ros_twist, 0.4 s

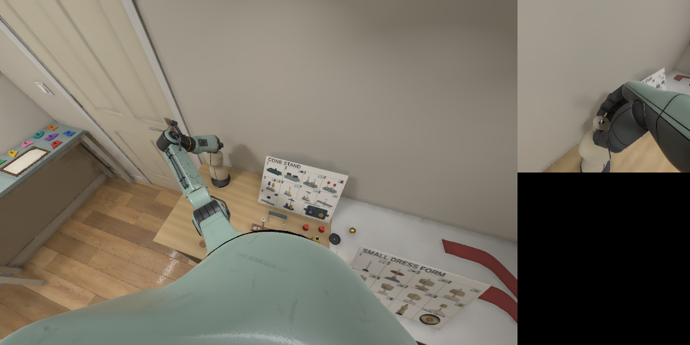R 682 384 314, 45 19 -87, 42 -91 2, 28, tips 19 31 148, 31 79 150, 8 79 149, -14 51 67. Base. Head 12 54. Camera 101 15 983, 57 12 -81, 20 -98 0

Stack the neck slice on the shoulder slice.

twist: {linear: {x: -0.001, y: 0.001, z: -0.009}, angular: {x: 0.00, y: 0.00, z: 0.00}}
gripper: {position: 0.032}
thumb: {thumb_x: -0.002, thumb_y: -0.027, thumb_z: 0.005}
index: {index_x: 0.001, index_y: 0.015, index_z: 0.003}
middle: {middle_x: -0.001, middle_y: 0.015, middle_z: 0.003}
ring: {ring_x: 0.000, ring_y: 0.000, ring_z: 0.000}
cmd_vel: {linear: {x: 0.000, y: 0.000}, angular: {z: 0.000}}
head: {pan: 0.00, tilt: 0.00}
